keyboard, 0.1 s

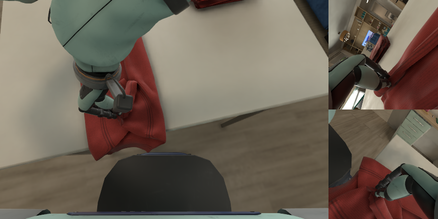R -112 324 83, 30 95 -12, -94 27 -19, 0, tips 12 31 105, 18 42 105, 4 41 105. L -141 339 401, 24 92 31, -89 34 -31, 0, tips 12 -32 105, 18 -43 106, 4 -43 106. Base. Head 0 54. Camera 373, 0 96 27, 100 0 0

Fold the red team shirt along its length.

R> a1 f1 L> a1
